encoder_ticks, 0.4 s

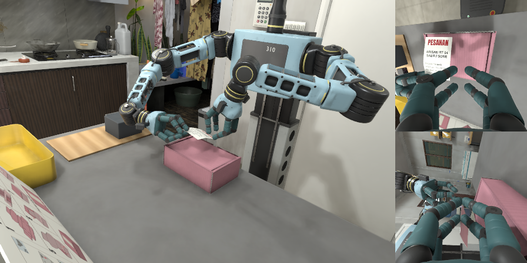R joints 72 33 -105 60 5 75 -127, 494 -40 974, -24 97 -4, 14 -1 -99, 0, tips 18 -5 131, 19 8 131, -19 6 131, -19 -7 131. L joints 74 42 -73 107 -90 81 153, 450 67 1001, -1 -34 -94, 1 94 -34, 11, tips 18 14 131, 19 -14 131, -19 -13 131, -19 14 131. Torso joints 729. Base. Camera 1070 519 1334, -70 -59 -40, -67 74 8
2865,2421,849,2734,2100,2901,597,0,18,-5,131,19,8,131,-19,6,131,-19,-7,131,2893,2522,1215,3271,1019,2975,3784,11,18,14,131,19,-14,131,-19,-13,131,-19,14,131,729,0,0,2048

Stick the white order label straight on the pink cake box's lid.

2852,2400,852,2701,2097,2915,589,0,18,-3,130,19,5,129,-19,0,129,-19,-3,129,2892,2523,1215,3270,1020,2974,3782,12,18,14,131,19,-14,131,-19,-15,131,-19,14,131,729,0,0,2048
